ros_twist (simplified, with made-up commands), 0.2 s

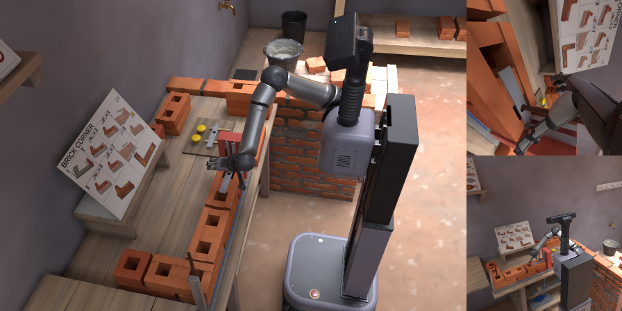R 469 39 178, 2 -51 -86, 100 0 3, 81, tips 12 -29 91, 17 107 92, 3 105 94, -13 98 95. Base. Camera 118 1022 1344, 21 -66 -72, -97 -24 -7

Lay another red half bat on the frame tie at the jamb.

twist: {linear: {x: 0.000, y: 0.000, z: 0.000}, angular: {x: 0.00, y: 0.00, z: 0.00}}
gripper: {position: 0.081}
thumb: {thumb_x: 0.000, thumb_y: 0.000, thumb_z: 0.000}
index: {index_x: 0.000, index_y: 0.000, index_z: 0.000}
middle: {middle_x: 0.000, middle_y: 0.000, middle_z: 0.000}
ring: {ring_x: 0.007, ring_y: 0.016, ring_z: -0.008}
cmd_vel: {linear: {x: 0.000, y: 0.000}, angular: {z: 0.00}}
